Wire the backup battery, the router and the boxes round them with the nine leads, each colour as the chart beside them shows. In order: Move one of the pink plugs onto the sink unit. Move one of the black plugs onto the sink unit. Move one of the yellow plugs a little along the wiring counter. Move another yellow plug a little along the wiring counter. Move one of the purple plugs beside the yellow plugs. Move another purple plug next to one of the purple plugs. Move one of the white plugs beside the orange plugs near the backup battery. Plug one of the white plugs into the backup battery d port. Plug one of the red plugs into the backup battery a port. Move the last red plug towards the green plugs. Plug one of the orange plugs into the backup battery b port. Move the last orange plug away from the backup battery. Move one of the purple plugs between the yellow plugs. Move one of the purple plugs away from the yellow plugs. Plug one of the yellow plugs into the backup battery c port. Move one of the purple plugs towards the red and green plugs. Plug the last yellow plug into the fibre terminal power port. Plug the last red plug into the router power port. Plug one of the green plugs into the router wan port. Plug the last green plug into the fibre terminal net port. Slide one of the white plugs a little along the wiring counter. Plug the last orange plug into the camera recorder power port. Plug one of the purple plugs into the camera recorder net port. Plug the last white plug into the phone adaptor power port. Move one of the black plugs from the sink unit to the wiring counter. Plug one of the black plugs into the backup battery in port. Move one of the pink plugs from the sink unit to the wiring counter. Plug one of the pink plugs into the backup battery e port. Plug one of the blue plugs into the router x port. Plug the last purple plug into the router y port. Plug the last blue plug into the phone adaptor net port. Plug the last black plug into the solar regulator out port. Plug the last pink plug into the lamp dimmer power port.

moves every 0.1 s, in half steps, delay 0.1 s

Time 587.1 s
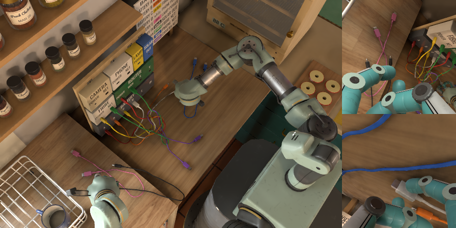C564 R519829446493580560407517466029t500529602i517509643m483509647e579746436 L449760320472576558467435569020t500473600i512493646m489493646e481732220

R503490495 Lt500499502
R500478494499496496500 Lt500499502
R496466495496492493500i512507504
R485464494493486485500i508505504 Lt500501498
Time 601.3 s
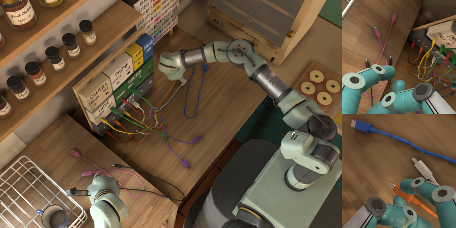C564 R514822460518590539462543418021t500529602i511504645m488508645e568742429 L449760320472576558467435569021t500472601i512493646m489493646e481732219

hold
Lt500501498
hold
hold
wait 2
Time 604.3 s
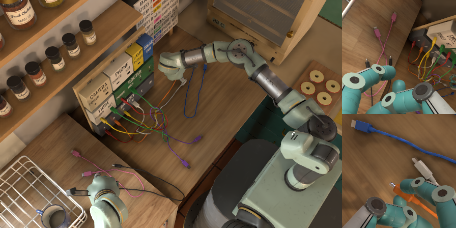C564 R514822460518590539462543418021t500529602i511504645m488508645e568742429 L449760320472576558467435569020t500472601i512493646m489493646e481732219

hold
Lt500501498
hold
hold
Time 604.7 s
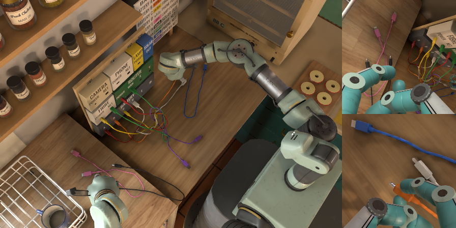C564 R514822460518590539462543418021t500529602i511504645m488508645e568742429 L449760320472576558467435569020t500472600i512493646m489493646e481732219

hold
hold
hold
Lt500499501
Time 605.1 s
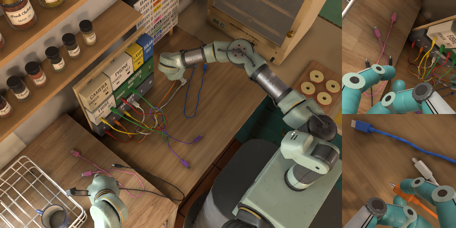C564 R514822460518590539462543418021t500529602i511504645m488508645e568742429 L449760320472576558467435569020t500473600i512493646m489493646e481732219

Lt500499502
Lt500499502
hold
Lt500501498
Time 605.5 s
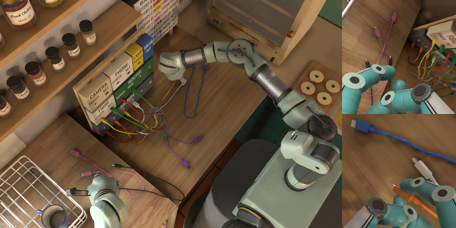C564 R514822460518590539462543418020t500529602i511504645m488508645e568742429 L449760320472576558467435569021t500472602i512493646m489493646e481732219

hold
hold
R506496500
R508496504
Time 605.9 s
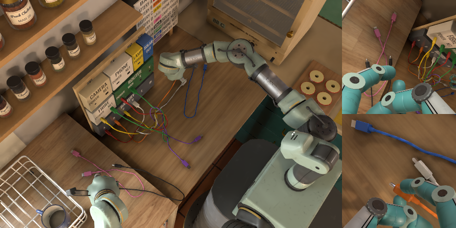C564 R514822460518590539462543418021t500529602i511504645m488508645e568742429 L449760320472576558467435569020t500473600i512493646m489493646e481732219

R511496509498502501500 Lt500500501
R512496511 Lt500499501
R513496512 Lt500499502
R513496512 Lt500499502
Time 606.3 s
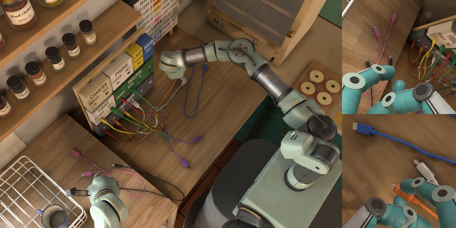C564 R515822462518591538461542418021t500529602i511504645m488508645e570741430 L449760320472576558467435569021t500472601i512493646m489493646e481732219

R513496512
R513496512500502500500 Lt500500498
R513496512 Lt500501497
R513496512 Lt500501498
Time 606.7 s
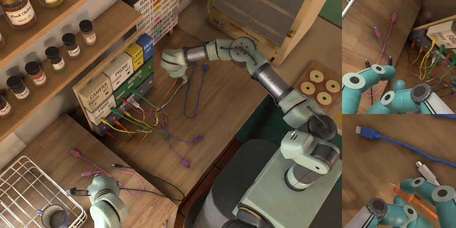C564 R517822464519591538461542418021t500529602i511504645m488508645e571741431 L449760320472576558467435569021t500472600i512493646m489493646e481732219

R513496512
R513494512501502502500
R513494512 Lt500500501
R513496512
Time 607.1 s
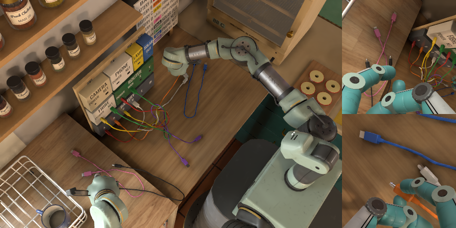C564 R518822466519591538460542419021t500529602i511504645m488508645e572741432 L449760320472576558467435569020t500472600i512493646m489493646e481732219

R513496512500502500500 Lt500499502
R513496512 Lt500499502
R513496512
R513496512 Lt500500498
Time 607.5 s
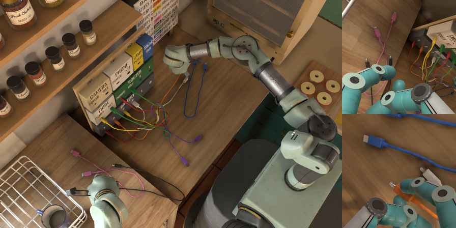C564 R520821468519591538459542419021t500529602i511504645m488508645e573741432 L449760320472576558467435569021t500471602i512493646m489493646e481732219

R512496511 Lt500501497
R512496511500502500500 Lt500501498
R512496511
R513496512
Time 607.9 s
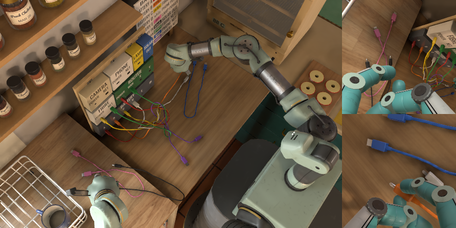C564 R521821470519591538459542419021t500529602i511504645m488508645e574741433 L449760320472576558467435569020t500472600i512493646m489493646e481732219

R515496511 Lt500500501
R515496511
R513496512500502500500 Lt500499502
R513496512
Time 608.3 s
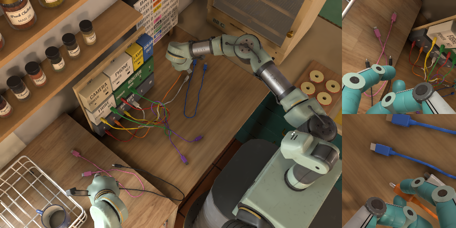C564 R523821472520591537458542420021t500529602i511504645m488508645e575741434 L449760320472576558467435569020t500472601i512493646m489493646e481732219

R513496512
R513496512 Lt500501498
R513496512
R513496512501502502500
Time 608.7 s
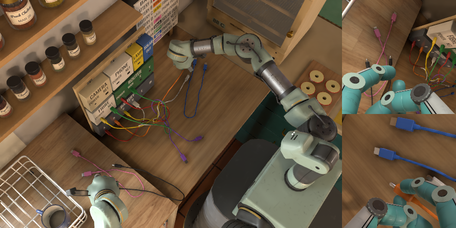C564 R524820474520591537458542420021t500529602i511504645m488508645e576741434 L449760320472576558467435569020t500472600i512493646m489493646e481732219

R513496512
R513496512
R513496512498502501500
R513496512 Lt500499501
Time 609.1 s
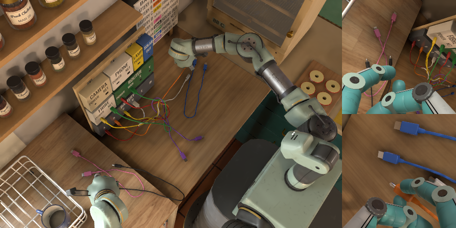C564 R526820476520591537457542420021t500529602i511504645m488508645e578741435 L449760320472576558467435569020t500473600i512493646m489493646e481732219

R513496512 Lt500499502
R513496512 Lt500499502
R513496512
R513496512500502500500 Lt500501498
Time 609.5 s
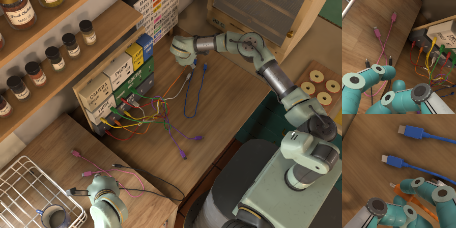C564 R527820478520591537456542420021t500529602i511504645m488508645e579741436 L449760320472576558467435569021t500472602i512493646m489493646e481732219

R512496511
hold
hold
hold
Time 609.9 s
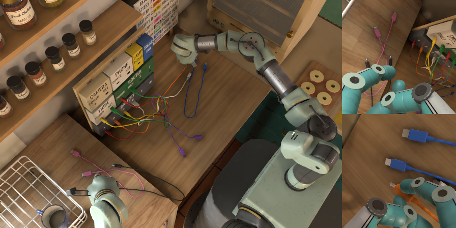C564 R528820479520591536455542421021t500529602i511504645m488508645e579741436 L449760320472576558467435569020t500473600i512493646m489493646e481732219

Lt500500501
Lt500499501
Lt500499502
Lt500499502
hold
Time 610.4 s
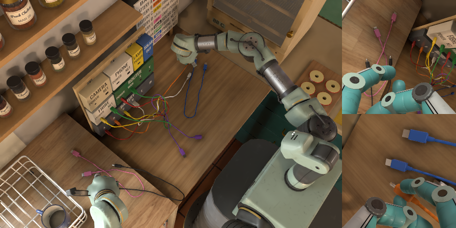C564 R528820479520591536455542421021t500529602i511504645m488508645e579741436 L449760320472576558467435569021t500472602i512493646m489493646e481732219

Lt500501498
hold
hold
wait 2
Lt500500501
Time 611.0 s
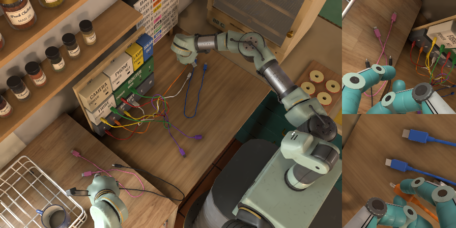C564 R528820479520591536455542421021t500529602i511504645m488508645e579741436 L449760320472576558467435569020t500473600i512493646m489493646e481732219

Lt500499501
Lt500499502
Lt500499502
hold
Lt500500498
Lt500501497
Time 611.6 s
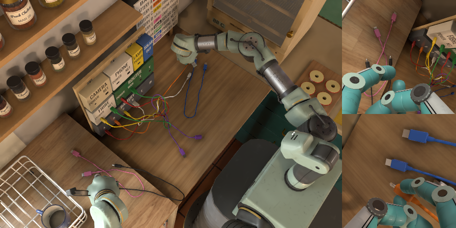C564 R528820479520591536455542421021t500529602i511504645m488508645e579741436 L449760320472576558467435569020t500472600i512493646m489493646e481732219

Lt500501498
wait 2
Lt500500501
hold
Lt500499502
Lt500499502
hold
Lt500500498
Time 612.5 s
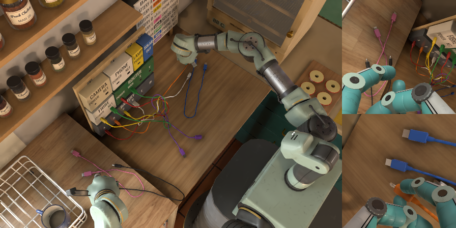C564 R528820479520591536455542421021t500529602i511504645m488508645e579741436 L449760320472576558467435569021t500471602i512493646m489493646e481732219

Lt500501497
Lt500501498
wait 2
Lt500500501
R506498500
R509498505 Lt500499502
R512498508
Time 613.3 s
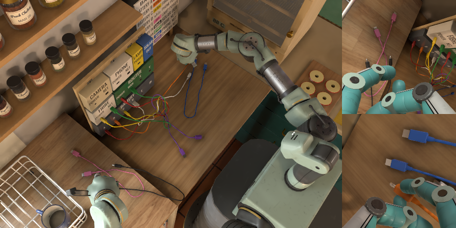C564 R528820479520591536455542421021t500529602i511504645m488508645e579741436 L449760320472576558467435569020t500472601i512493646m489493646e481732219

R515496511
R515496511 Lt500501498
R516496513
R515496511500502500500
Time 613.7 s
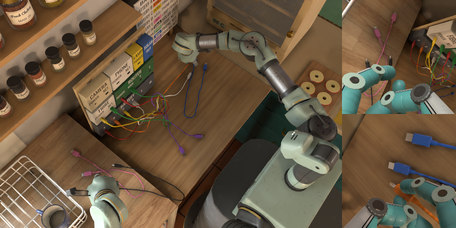C564 R530820481520591536455542421021t500529602i511504645m488508645e581741437 L449760320472576558467435569020t500472600i512493646m489493646e481732219

R515496511
R515498511
R515498511
R515498511 Lt500499501
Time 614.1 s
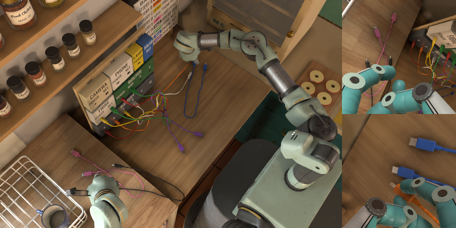C564 R532819483521591536455542421021t500529602i511504645m488508645e582741437 L449760320472576558467435569020t500473600i512493646m489493646e481732219

R515498511 Lt500499502
R516496513503502500500 Lt500499502
R516496513
R516496513 Lt500501498
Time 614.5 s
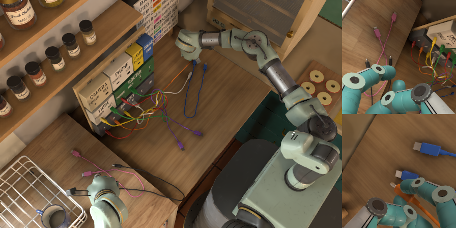C564 R533819485521591537454542422021t500529602i511504645m488508646e583741438 L449760320472576558467435569021t500472602i512493646m489493646e481732219

R515498511
R515498511
R502498496
hold
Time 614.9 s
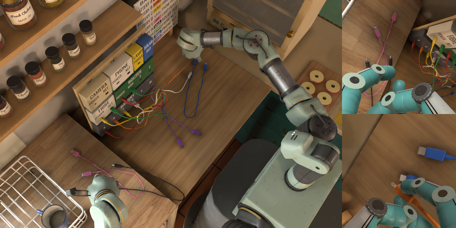C564 R535819486521591537454543422021t500529602i511505645m488509646e584741438 L449760320472576558467435569020t500473600i512493646m489493646e481732219

Lt500500501
Lt500499501
Lt500499502
Lt500499502
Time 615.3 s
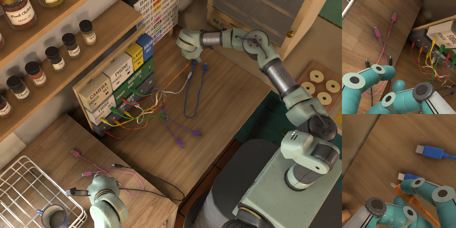C564 R534819485521590537454543422021t500529602i511504645m488509646e584741438 L449760320472576558467435569021t500472601i512493646m489493646e481732219

hold
Lt500500498
R499500496 Lt500501497
R490504485498498501500 Lt500501498
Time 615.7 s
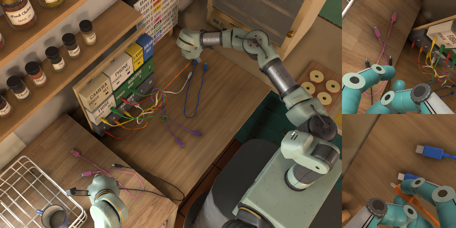C564 R534819485521590537454543422021t500529602i511504645m488509646e583741438 L449760320472576558467435569021t500472600i512493646m489493646e481732219

R480508470496494501500
R467510452494490502500
R460512443493488504500 Lt500500501
R454514436491486505500
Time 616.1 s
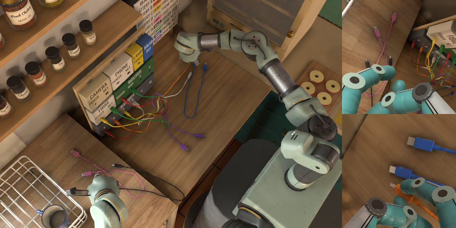C564 R529821479519592535457540419021t500529602i511504645m488509646e581741437 L449760320472576558467435569020t500472600i512493646m489493646e481732219

R457518439491486505500 Lt500499502
R461520444491486505500 Lt500499502
R466520450491488505500
R470520452490488503500 Lt500500498
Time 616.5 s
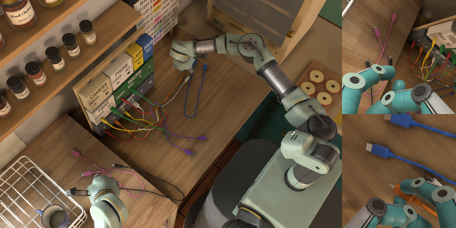C564 R522824470514594532462535414021t500529602i511504645m488509646e578743436 L449760320472576558467435569021t500471602i512493646m489493646e481732219

R474522457490490503500 Lt500501497
R480524467 Lt500501498
R488524479495496504500
R497520490
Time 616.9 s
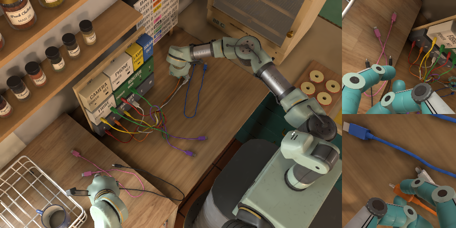C564 R518828464512595529466531411021t500529602i511504645m488509646e576746434 L449760320472576558467435569020t500472600i512493646m489493646e481732219

R502514496 Lt500500501
hold
Rt500500501 Lt500499502
Ri493503498
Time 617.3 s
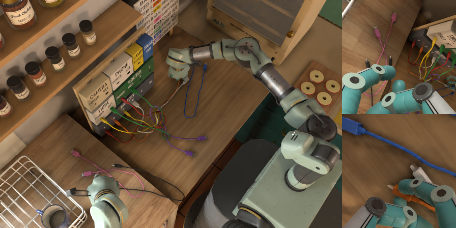C564 R517829463511595528466530411020t500529602i510502644m488508646e576747434 L449759320472576558467435569020t500472601i512493646m489493646e481732219

hold
Rt500499498 Lt500501498
hold
Ri508504499m494503500
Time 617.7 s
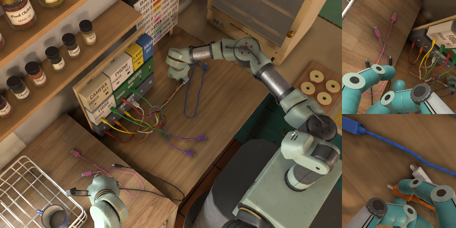C564 R517830463511595528466530411019t500528601i510502644m488508646e576747434 L449760320472576558467435569020t500472600i512493646m489493646e481732219

Rt500500499m492505499
hold
R504504499502500499500t500500501i507505498m494504499
Ri507506499m499500500 Lt500499501
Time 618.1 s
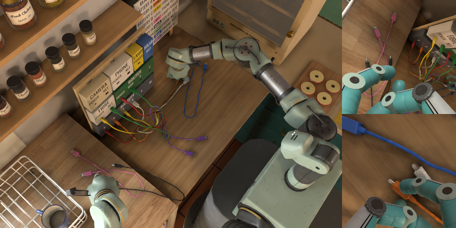C564 R517830464511595528466530411027t500528600i513502640m481513645e576747434 L449760320472576558467435569020t500473600i512493646m489493646e481732219

Rt500500502i508508501m502499501 Lt500499502
Ri513512505m503498501 Lt500499502
Ri513514506
Ri513514506 Lt500501498
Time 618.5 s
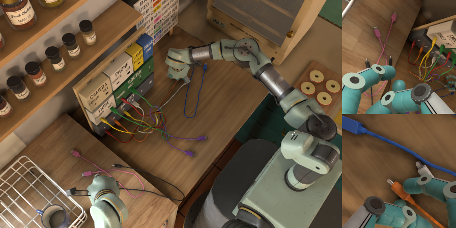C564 R517830464511595529466531411031t500528602i520507640m482512645e575747434 L449760320472576558467435569021t500472602i512493646m489493646e481732219

Ri509512505
Ri504507504
Ri500503503
Ri496500503
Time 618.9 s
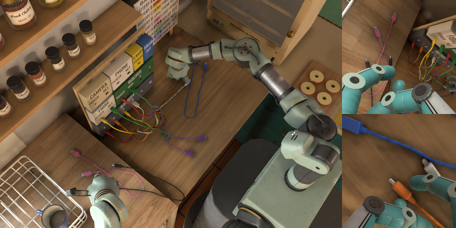C564 R517829464511595528466530411033t500528602i523510643m483511645e575747434 L449760320472576558467435569020t500473600i512493646m489493646e481732219

Ri495497502 Lt500500501
R506506500i495497502 Lt500499501
Ri498497501 Lt500499502
Ri503500501 Lt500499502
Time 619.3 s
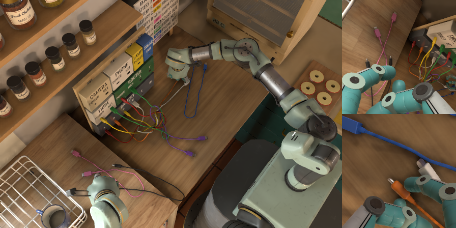C564 R517830463511595528466530411027t500528602i515505644m483511645e575747434 L449760320472576558467435569021t500472601i512493646m489493646e481732219

Ri509503500
Ri508503498 Lt500501498
Ri508504498
Ri507506498
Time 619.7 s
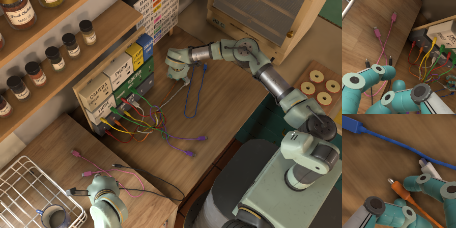C564 R517830463511595528466530411031t500528602i520505642m483511645e575747434 L449760320472576558467435569020t500472600i512493646m489493646e481732219

Ri508508501
Ri509511504
Ri504509504 Lt500500501
Ri497506503 Lt500499501
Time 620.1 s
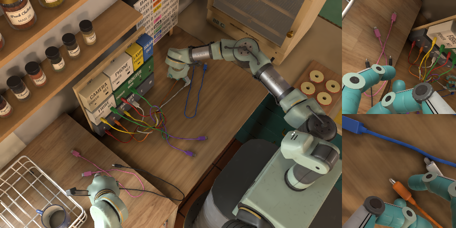C564 R517830464511595528466531411034t500528602i524510642m483511645e575747434 L449760320472576558467435569020t500473600i512493646m489493646e481732219

Ri492503502 Lt500499502
Ri490501502 Lt500499502
Ri490500501
Ri495496501 Lt500500498
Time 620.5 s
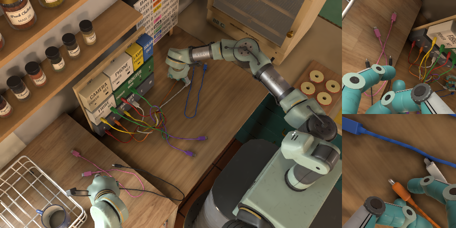C564 R517830463511595528466531411029t500528602i515511644m483511645e575747434 L449760320472576558467435569021t500472602i512493646m489493646e481732219

Ri503496500m500500501 Lt500501497
Ri507498499 Lt500501498
Ri507500499m500501502
hold
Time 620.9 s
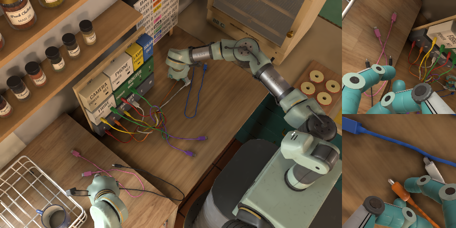C564 R517830463511595529466531411029t500528602i519507643m483511646e576747434 L449760320472576558467435569020t500472600i512493646m489493646e481732219

Ri503501500 Lt500500501
Rm499502501
Rm498502500 Lt500499502
Lt500499502
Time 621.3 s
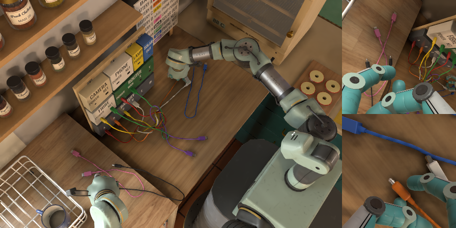C564 R517830463511595529466531411031t500528602i521508643m484511646e576747434 L449760320472576558467435569020t500472601i512493646m489493646e481732219

Rm497502499
Lt500500498
Lt500501497
Rm498501501 Lt500501498
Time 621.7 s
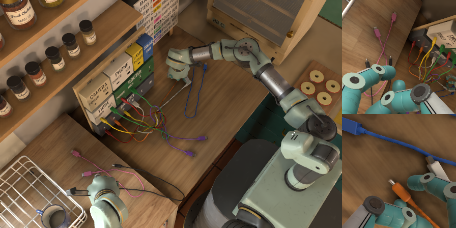C564 R518830464511595529466531411032t500528602i521508643m482512644e576747434 L449760320472576558467435569021t500472600i512493646m489493646e481732219

Rm499501502
Rm499500503
Rm501499503 Lt500500501
R504494499
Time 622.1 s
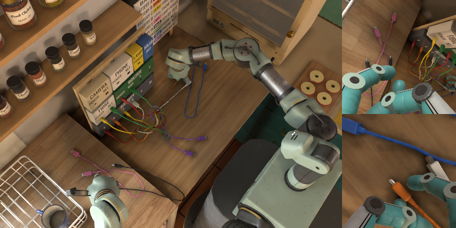C564 R517830463511595529466531411031t500528602i521508644m483511646e576747434 L449760320472576558467435569020t500472600i512493646m489493646e481732219

R504488499m501500502 Lt500499502
R502478496504504499500m500501500
R497470490510506497500
R486466478519512492500i499500501m499500498 Lt500501498
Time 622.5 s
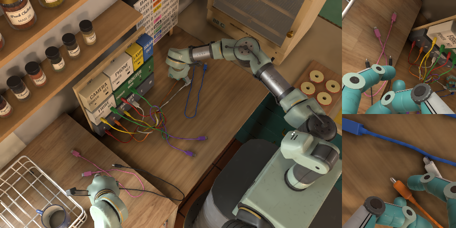C564 R517828463512595530465532412031t500528602i521508644m484511647e575745434 L449760320472576558467435569021t500471602i512493646m489493646e481732219

R481470469527516488500i498501502m498500499
R476478462531520484500
R475482461533522483500i498502502
R473484462533522483500i498501501
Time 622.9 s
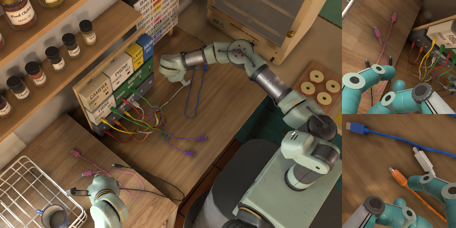C564 R514824458522588542460548422031t500528602i520510646m482511646e565743427 L449760320472576558467435569020t500473600i512493646m489493646e481732219

R475486464531520484500
R481488471525516487500 Lt500499501
R489490478518512490500e452528452 Lt500499502
R495492488510506494500e471524472 Lt500499502
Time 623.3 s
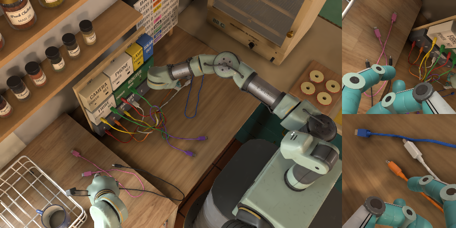C564 R510822453534578552457562434031t500528602i518510646m482511646e555745416 L448760320472576558467435569021t500472601i512493646m489493646e481732219

R500496494
R503498497 Lt500501498
hold
hold
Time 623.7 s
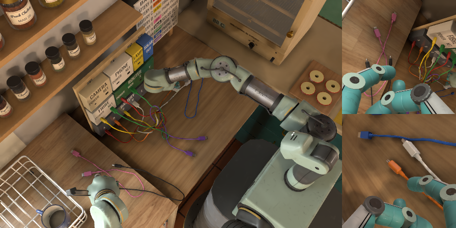C564 R510822453535577554458564436031t500528602i518510646m482511646e553746415 L449760320472576558467435569020t500472600i512493646m489493646e481732220

hold
hold
Lt500500501
Lt500499501
